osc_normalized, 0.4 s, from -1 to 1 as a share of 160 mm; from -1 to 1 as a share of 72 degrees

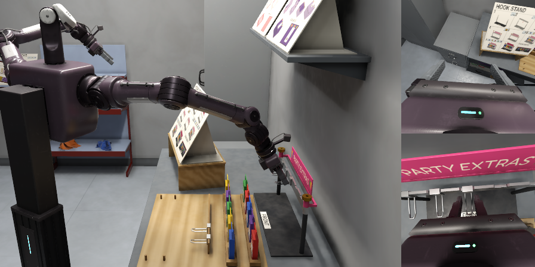R 357 -810 181, 27 -45 -85, -86 -51 0, 28. L 587 220 510, 48 -50 -72, -72 -69 0, 110. Base. Camera -929 -1208 827, 81 48 -33, 51 -86 0

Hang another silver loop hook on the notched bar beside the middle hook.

[-0.245, 0.272, 0.152, 0.001, 0.002, -0.007, 0.34, 0.000, 0.000, 0.000, 0.000, 0.000, 0.000, -1.00, 0.000, 0.000, 0.000]
